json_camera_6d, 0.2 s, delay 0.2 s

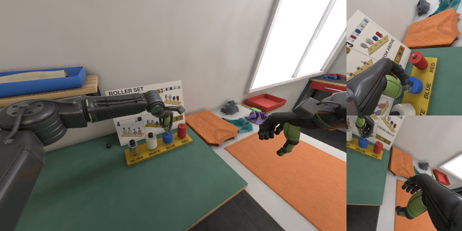R 300 85 366, 0 86 52, -8 -51 85, 49, tips 14 15 124, 21 79 125, 4 79 125, -13 80 122, -28 81 110. L -28 66 617, 0 85 53, -31 50 -81, 15, tips 17 -31 124, 22 -61 125, 4 -61 125, -13 -55 122, -28 -56 109. Base. Head 0 32. Camera 495, 0 -85 -52
{"right": {"position": [0.300, 0.085, 0.366], "rotation": [-0.997, 0.042, -0.071, -0.083, -0.515, 0.853], "gripper": 0.049, "thumb": [0.014, 0.015, 0.124], "index": [0.021, 0.079, 0.125], "middle": [0.004, 0.079, 0.125], "ring": [-0.013, 0.080, 0.122], "little": [-0.028, 0.081, 0.110]}, "left": {"position": [-0.028, 0.066, 0.617], "rotation": [0.952, 0.163, -0.260, -0.307, 0.500, -0.810], "gripper": 0.015, "thumb": [0.017, -0.031, 0.124], "index": [0.022, -0.061, 0.125], "middle": [0.004, -0.061, 0.125], "ring": [-0.013, -0.055, 0.122], "little": [-0.028, -0.056, 0.109]}, "base": [0.000, 0.000, 0.000], "head": [0.003, 0.550]}

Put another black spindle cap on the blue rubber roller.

{"right": {"position": [0.300, 0.085, 0.366], "rotation": [-0.997, 0.042, -0.071, -0.083, -0.515, 0.853], "gripper": 0.050, "thumb": [0.015, 0.014, 0.124], "index": [0.021, 0.079, 0.125], "middle": [0.004, 0.079, 0.125], "ring": [-0.013, 0.080, 0.122], "little": [-0.028, 0.081, 0.110]}, "left": {"position": [-0.027, 0.075, 0.623], "rotation": [0.952, 0.161, -0.259, -0.305, 0.504, -0.808], "gripper": 0.001, "thumb": [0.017, -0.044, 0.120], "index": [0.020, -0.051, 0.122], "middle": [0.004, -0.055, 0.122], "ring": [-0.013, -0.055, 0.122], "little": [-0.028, -0.056, 0.109]}, "base": [0.000, 0.000, 0.000], "head": [0.006, 0.551]}
